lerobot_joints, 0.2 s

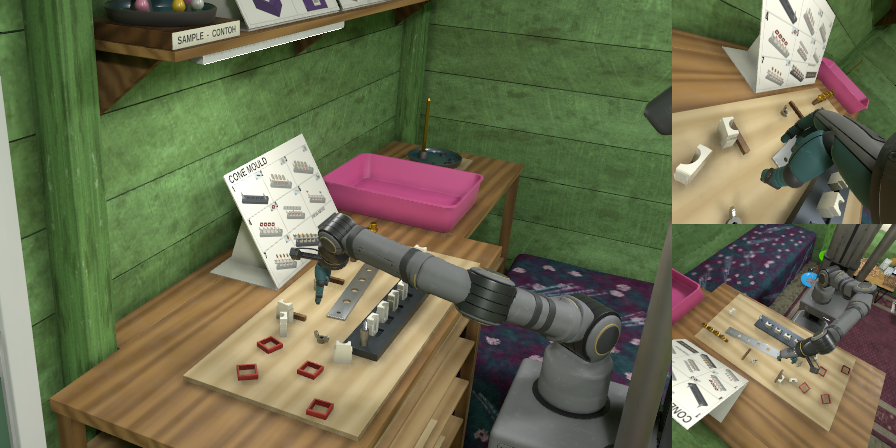R joints -56 66 -84 73 39 65 60, 602 44 90, 12 7 -99, 37 -93 -2, 29, tips 12 10 104, 13 68 105, 5 36 62. Torso joints 425. Base. Camera -1 1325 854, 38 -84 -39, -90 -43 5
{"j1.pos": -56.0, "j2.pos": 65.7, "j3.pos": -84.1, "j4.pos": 72.7, "j5.pos": 39.1, "j6.pos": 65.4, "j7.pos": 60.4, "grip.pos": 36, "thumb_x.pos": 12.2, "thumb_y.pos": 10.3, "thumb_z.pos": 104.3, "index_x.pos": 12.5, "index_y.pos": 68.0, "index_z.pos": 105.4, "middle_x.pos": 5.2, "middle_y.pos": 36.2, "middle_z.pos": 61.9, "t1.pos": 424.8, "forward.pos": 0.0, "left.pos": 0.0, "turn_left.pos": 0.0}

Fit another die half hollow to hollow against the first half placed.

{"j1.pos": -52.7, "j2.pos": 68.3, "j3.pos": -81.0, "j4.pos": 60.8, "j5.pos": 40.5, "j6.pos": 64.7, "j7.pos": 63.2, "grip.pos": 37, "thumb_x.pos": 12.4, "thumb_y.pos": 10.1, "thumb_z.pos": 104.3, "index_x.pos": 12.5, "index_y.pos": 68.3, "index_z.pos": 105.4, "middle_x.pos": 5.2, "middle_y.pos": 36.4, "middle_z.pos": 61.4, "t1.pos": 424.8, "forward.pos": 0.0, "left.pos": -0.1, "turn_left.pos": 0.0}
